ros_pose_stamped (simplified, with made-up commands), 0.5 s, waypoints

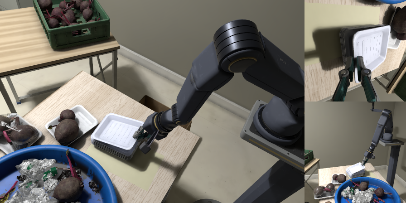R 460 168 104, 48 6 -88, 87 11 48, 7. Camera 251 587 837, 26 -60 -76, -84 -53 12
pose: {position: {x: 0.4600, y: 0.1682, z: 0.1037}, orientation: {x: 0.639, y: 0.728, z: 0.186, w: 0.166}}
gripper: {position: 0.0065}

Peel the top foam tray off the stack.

pose: {position: {x: 0.4599, y: 0.1679, z: 0.0680}, orientation: {x: 0.639, y: 0.728, z: 0.186, w: 0.166}}
gripper: {position: 0.0053}
